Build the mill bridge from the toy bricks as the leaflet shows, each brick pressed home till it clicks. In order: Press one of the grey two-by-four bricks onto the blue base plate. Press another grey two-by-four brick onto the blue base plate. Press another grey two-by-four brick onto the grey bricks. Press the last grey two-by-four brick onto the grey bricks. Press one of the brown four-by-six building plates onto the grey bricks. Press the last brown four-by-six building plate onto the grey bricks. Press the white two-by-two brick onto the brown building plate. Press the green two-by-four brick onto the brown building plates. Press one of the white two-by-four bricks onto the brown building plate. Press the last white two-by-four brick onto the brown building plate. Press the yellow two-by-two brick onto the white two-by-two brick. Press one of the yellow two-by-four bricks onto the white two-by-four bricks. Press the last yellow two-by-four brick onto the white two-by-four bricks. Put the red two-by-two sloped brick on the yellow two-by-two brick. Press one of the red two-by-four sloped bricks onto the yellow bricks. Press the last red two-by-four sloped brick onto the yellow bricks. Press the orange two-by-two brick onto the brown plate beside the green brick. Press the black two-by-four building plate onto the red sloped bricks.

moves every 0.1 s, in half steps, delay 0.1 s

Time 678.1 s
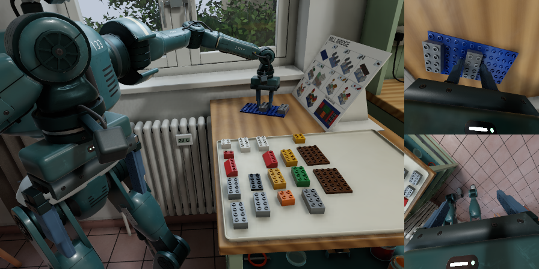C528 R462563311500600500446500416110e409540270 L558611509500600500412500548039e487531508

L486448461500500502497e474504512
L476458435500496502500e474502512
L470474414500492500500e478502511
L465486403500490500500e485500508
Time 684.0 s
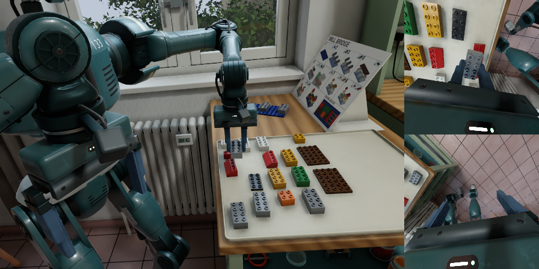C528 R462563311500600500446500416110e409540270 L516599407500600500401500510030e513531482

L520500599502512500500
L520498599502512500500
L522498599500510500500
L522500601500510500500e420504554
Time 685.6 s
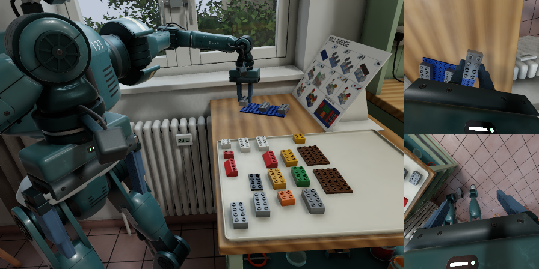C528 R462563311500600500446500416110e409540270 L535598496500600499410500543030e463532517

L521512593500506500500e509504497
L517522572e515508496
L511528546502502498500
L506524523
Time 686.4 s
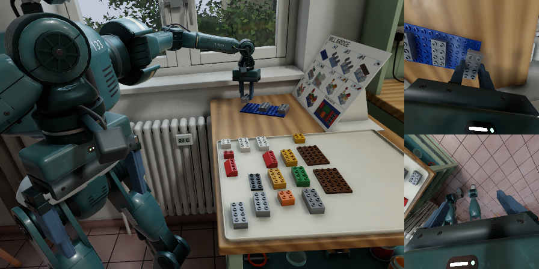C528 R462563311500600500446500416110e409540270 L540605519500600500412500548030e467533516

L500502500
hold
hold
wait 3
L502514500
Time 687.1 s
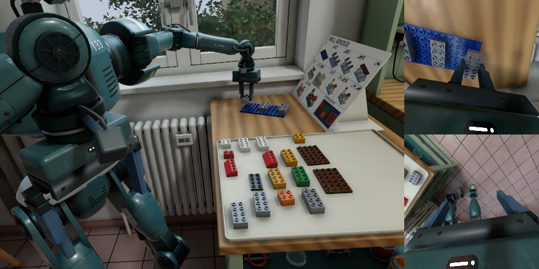C528 R462563311500600500446500416110e409540270 L540605519500600500412500548030e467533516

L502526502
L502526502
L500520500
L500516498
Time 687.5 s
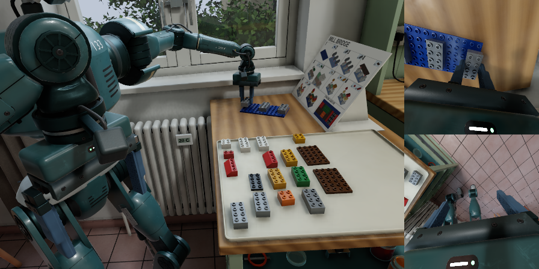C528 R462563311500600500446500416110e409540270 L540610519500600500412500548030e468533515

L500514500
L500522500
L500534500
L500538502498500502500
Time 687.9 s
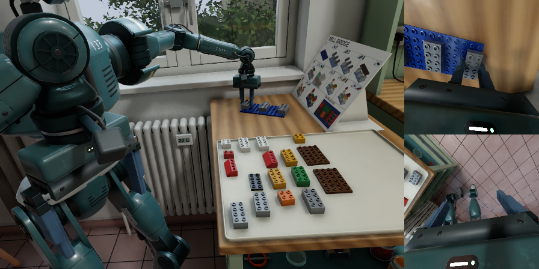C528 R462563311500600500446500416110e409540270 L540612519501600500412501548030e469533515

L500538502497500504500
L500538502500500502500
L500536500502500500500
L500526500
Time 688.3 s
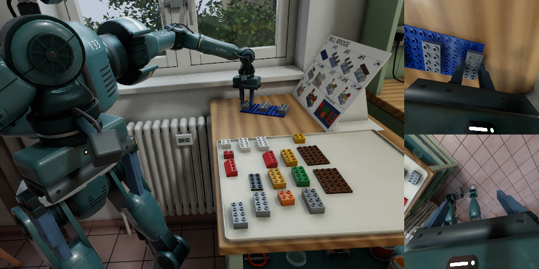C528 R461563310500600501446501416110e409540270 L540613519501600500412500548031e470533515

L500516502
L500514500498500502500
hold
hold
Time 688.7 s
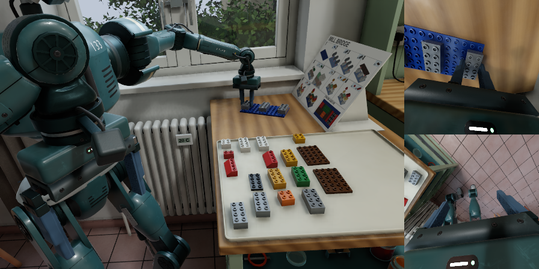C528 R462563311500600500446500416110e409540270 L540613519501600501412500548030e469533515

hold
L500506500
L500502500498500502510
L500500500498500502509
hold
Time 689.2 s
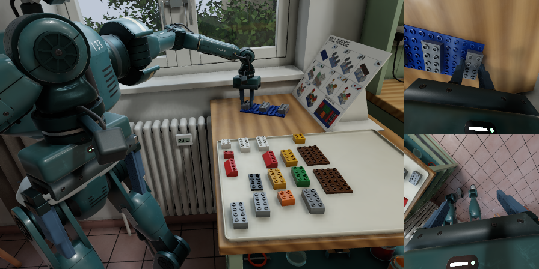C528 R462563311500600500446500416110e409540270 L541613519501600501412500548031e469533515

hold
L500496500
L500482500e489506502
L498466498
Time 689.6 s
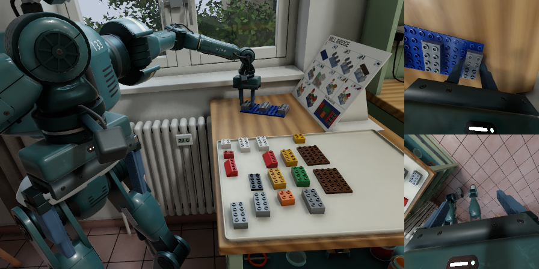C528 R462563311500600500446500416110e409540270 L541612519500600500412500548039e469533515

L502454478
L505450454500498500503
L508462426500496500500
L510476404500494500500
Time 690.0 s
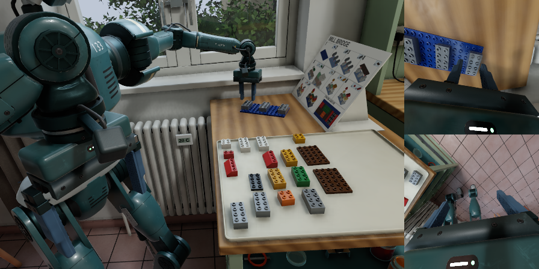C528 R462563311500600500446500416110e409541270 L541603514500600500412500548042e467533516

L512486392500492502500
L512492390500490502500e534502487
L512496390500490500500e539502486
L510498392500488500500e545498483
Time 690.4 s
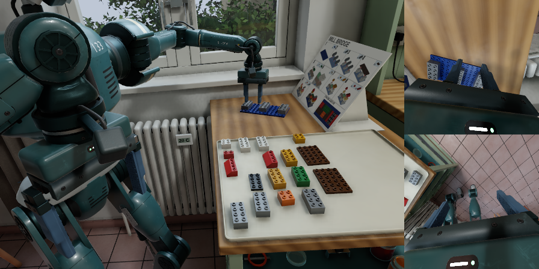C528 R462563311500600500446500416110e409541270 L543599492500600500409500542042e472532514

L510498392500488500500e552498478
L512498392500488500500
L512496390498490500500
L512496390498490500500
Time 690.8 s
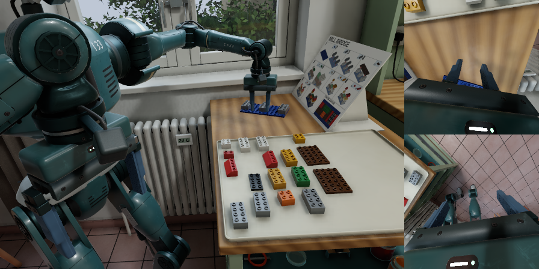C528 R462563311500600500446500416110e409540270 L545598467500600501406500534042e484532509

L512496392500488500500
L512498392500488500500
L512498392500490500500
Re500498500 L512496392500490500500e565490436
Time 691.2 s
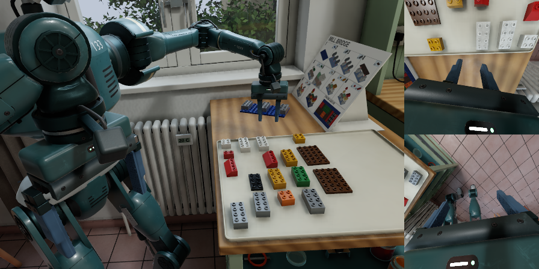C528 R462563311500600500446500416110e409540270 L547598443500600500403500526042e499531499

L512496392498488500500
L512496390498488500500
L510498392500490500500
L512496392500490498500
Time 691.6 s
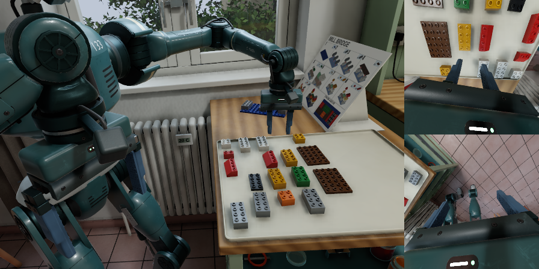C528 R462563311500600500446500416110e409540270 L550597419499600500402499517042e512530483

L512496392498488498500
L512496392498488500500
L512498390500490500500
L512498390500490500500e521496398
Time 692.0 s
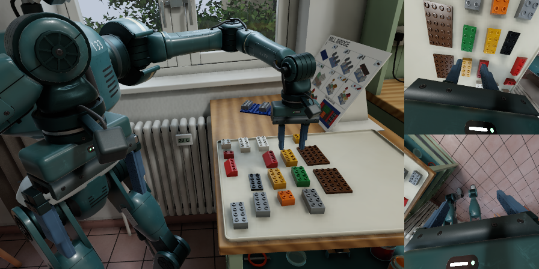C528 R462563311500600500446500416110e409540270 L552597392499600500400499508042e523530457

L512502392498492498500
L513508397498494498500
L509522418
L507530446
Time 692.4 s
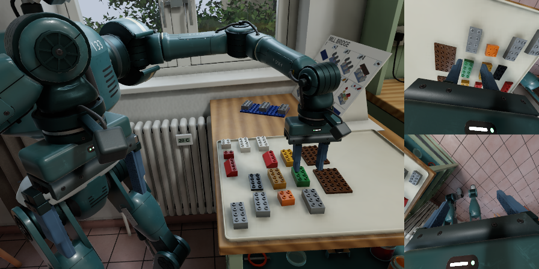C528 R462563311500600500446500416110e409540270 L554598371499600500400499502042e525531440

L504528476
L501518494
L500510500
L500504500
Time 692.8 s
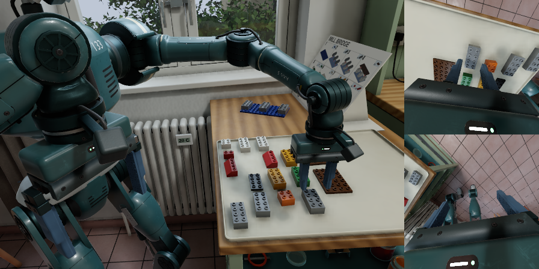C528 R462563311500600500446500416110e409540270 L555603364499600500400499502042e524534431

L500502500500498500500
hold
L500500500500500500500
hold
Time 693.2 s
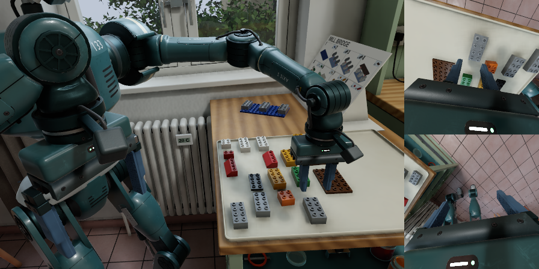C528 R462563311500600500446500416110e409540270 L555604364500600500400500501042e524534431

hold
L496506485500502500500
L493512470500504500500
L491514466500504498500
L491516468500504498500
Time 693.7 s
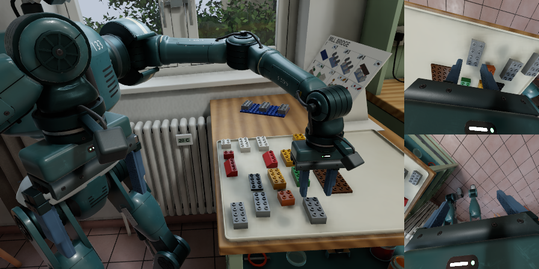C528 R462563311500600500446500416110e409540270 L553605360500600500400500503042e524535428

L495520481
L499524494
L500526500
L500526500
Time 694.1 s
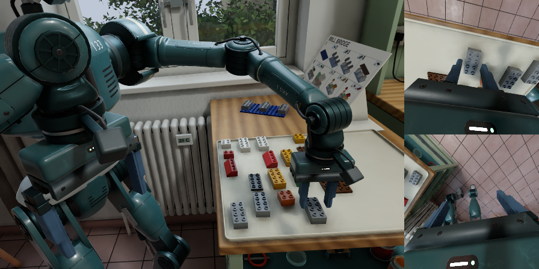C528 R462563311500600500446500416110e409540270 L552610356500600500400500505042e523537424

L500518500
L502510500
hold
hold
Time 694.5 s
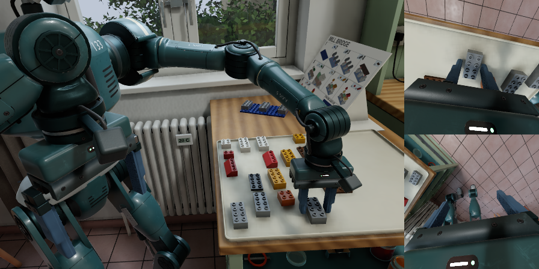C528 R462563311500600500446500416110e409540270 L553614356500600500400500505042e522540423

L498500500500500500460
L500500500500500500460
L500500500500500500460
hold
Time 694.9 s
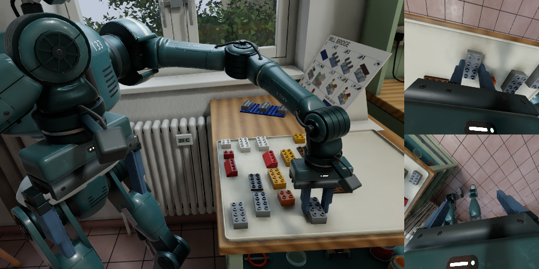C528 R462563311500600500446500416110e409540270 L553614356500600500400500505031e522540423

hold
hold
L500484500
L500466502
L502448511
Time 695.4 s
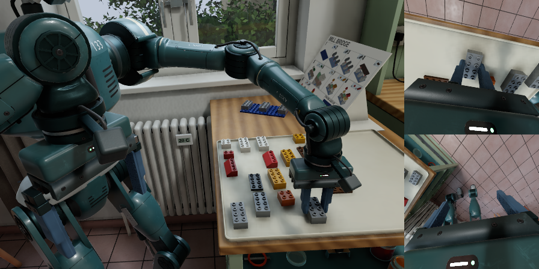C528 R462563311500600500446500416110e409540270 L552612356500600500400500505030e523539423

L504440525
L508446552500502502500
L511462581500504502500
L514478598500508500500
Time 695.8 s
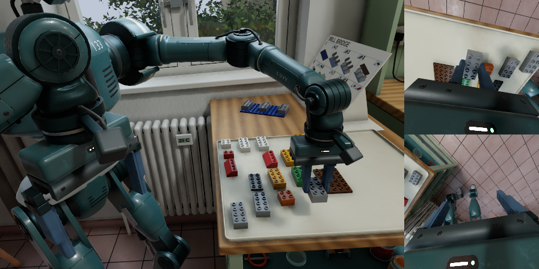C528 R462563311500600500446500416110e409540270 L554601362501600500400501506030e524533431

L514488602502510500500
L513492604502510502500
L515496604502510502500e488492585
L515498604500510500500e480492582
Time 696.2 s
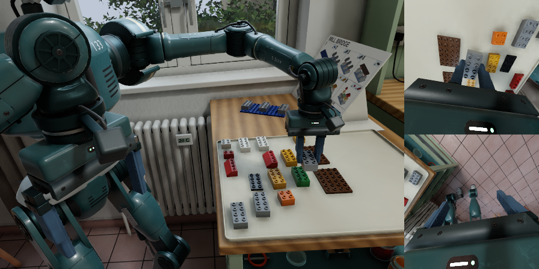C528 R462563311500600500446500416110e409540270 L557597385500600500401500512030e524531452

L516498602500510500500e475494581
L516496602500510502500
L515496604502512502500
L515496604502512500500
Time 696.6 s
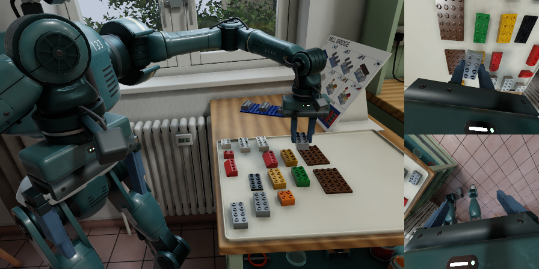C528 R462563311500600500446500416110e409540270 L561596410500600499402500521030e518530474

L516496602500510500500
L516496602500510500500
L513498604500510500500
L513496604500510500500
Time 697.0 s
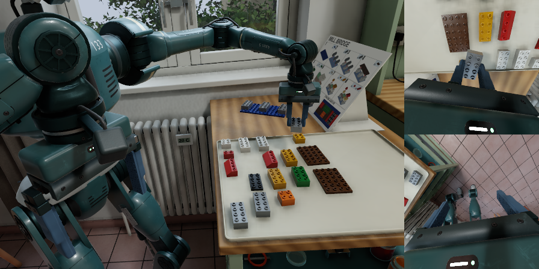C528 R462563311500600500446500416110e409540270 L564595430500600500404500529030e512530484

L515496604502510500500
L516498602502510500500
L516498602500510500500
L515496604500510500500
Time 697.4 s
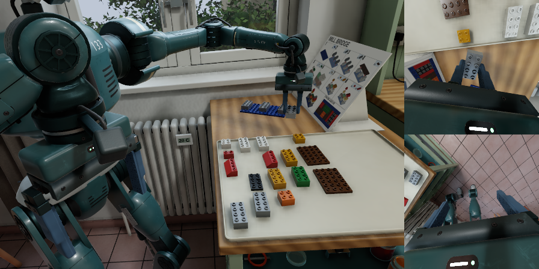C528 R462563311500600500446500416110e409540270 L568594456500600500407500537030e503531495

L515496604500512500500
L516496602500512500500
L516498602502510500500
L516504602502508500500
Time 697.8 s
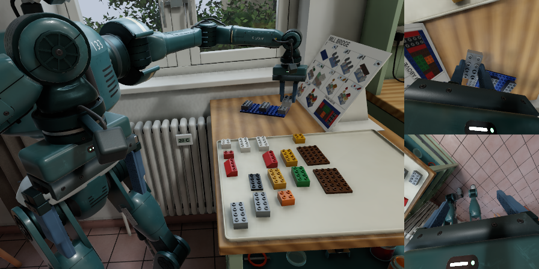C528 R462563311500600500446500416110e409540270 L572593477500600499410500544030e500531498

L514510598500506500500
L512520577
L508528550502502498500
L506524523
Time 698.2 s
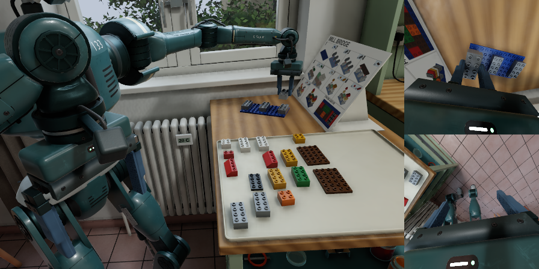C528 R462563311500600500446500416110e409540270 L575596497499600499412500548030e500532497

L501518506
L500512500
L500508500
hold
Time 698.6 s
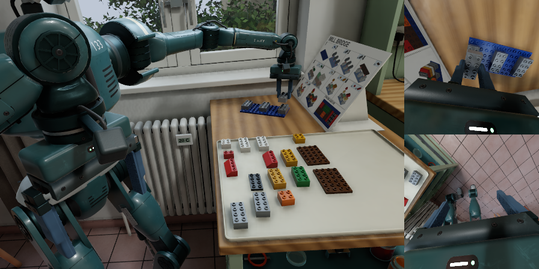C528 R462563311500600500446500416110e409540270 L575600500500600500412500548030e501533497

hold
L500500498
hold
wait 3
L500514498
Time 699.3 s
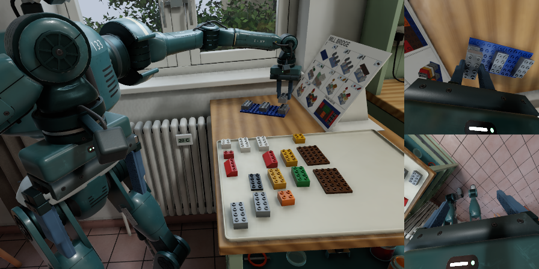C528 R462563311500600500446500416110e409540270 L575601500500600500412500548030e501533497

L500528498e509498495
L500530498
L500522498498500500500
L500516502
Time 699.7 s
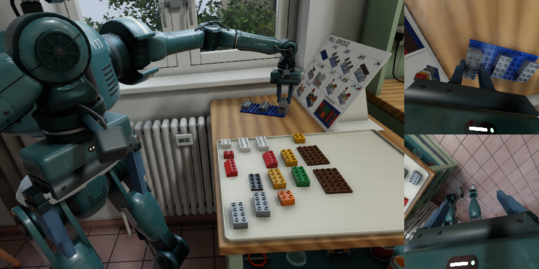C528 R462563311500600500446500416110e409540270 L576606499500600500412500548030e502533495

L500512502
L500522500
L500534500
L500538500
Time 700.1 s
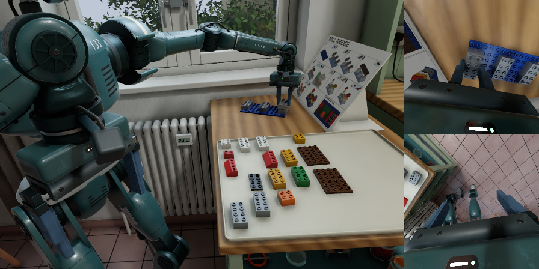C528 R462563311500600500446500416110e409540270 L576608500501600499412501548030e503533495

L500538500497500504500
L500538500502500502500
L500536498504500501500
L500526500
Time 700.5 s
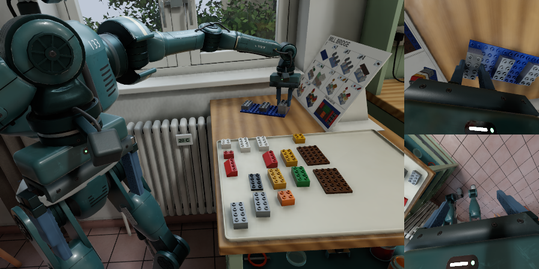C528 R461563310500600501446501416110e409540270 L576608500501600500412501548031e504534494

L500516500500500502500
L500514500
hold
hold
hold
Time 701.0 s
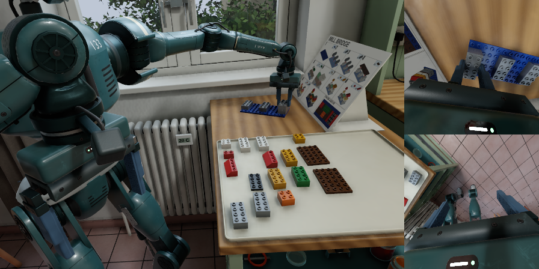C528 R462563311500600500446500416110e409540270 L576608500501600500412501548030e503534495

L500506500
L500502500499500504510
L500500500500500502509
hold
hold
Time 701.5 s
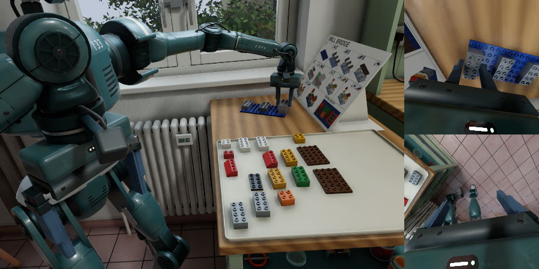C528 R462563311500600500446500416110e409540270 L576608500500600500412500548039e503534495

L500496498
L500486498
L498472498
L492460485
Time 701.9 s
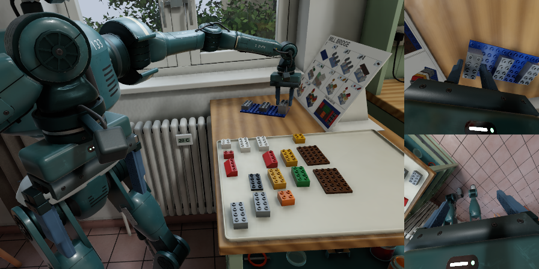C528 R462563311500600500446500416110e409540270 L576606499500600500412500548039e502533496

L487458467500500502503
L477468440500498502500
L469480416500494500500
L465490405500492500500
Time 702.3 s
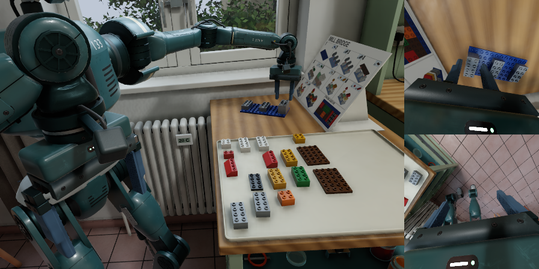C528 R462563311500600500446500416110e409540270 L572598489500600500412500547042e497531500

L465496403500492502500
L465500405500490502500
L465500403498488500500
L465500403498490500500
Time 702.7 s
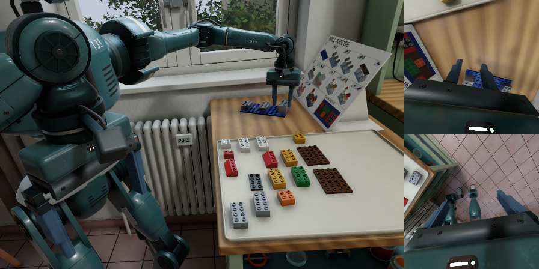C528 R462563311500600500446500416110e409540270 L565597471500600501409500541042e497531501

L463500403500490502500
L465500405500488502500
Re502500500 L465500405498490500500e526494476
L465500405498490500500
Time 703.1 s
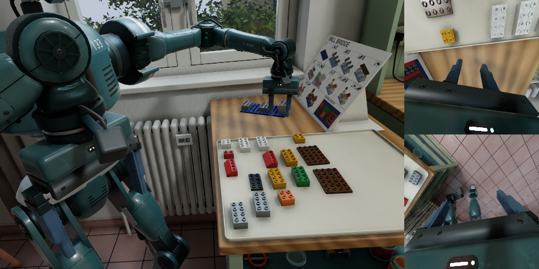C528 R462563311500600500446500416110e409540270 L557597449500600500406500533042e500531498

L467496403500488500500
L465500403500490500500
L465500405500490500500
L465500405500488500500
